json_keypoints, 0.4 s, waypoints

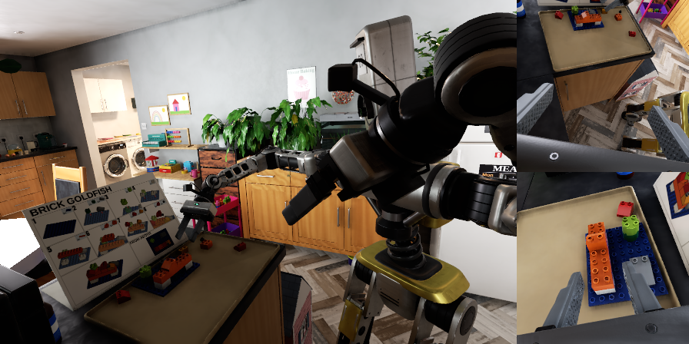R 508 -399 1012, 68 45 -58, 56 -83 1, 45. L 457 171 1283, 1 -74 -67, -100 -5 3, 110. Base. Camera 703 418 1413, -49 -84 -25, -85 52 -7
{"right": {"points": [426.7, -453.2, 1082.4, 489.8, -372.3, 1012.2, 526.1, -426.5, 1012.6]}, "left": {"points": [455.7, 259.8, 1363.9, 392.2, 168.3, 1285.0, 522.0, 174.3, 1280.8]}, "base": [0.0, 0.0, 0.000]}

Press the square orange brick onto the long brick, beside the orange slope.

{"right": {"points": [347.7, -519.9, 1039.6, 407.2, -436.3, 969.4, 445.6, -489.1, 969.5]}, "left": {"points": [455.6, 259.9, 1363.8, 392.3, 168.4, 1284.9, 522.1, 174.4, 1280.7]}, "base": [-0.1, 0.0, 0.000]}
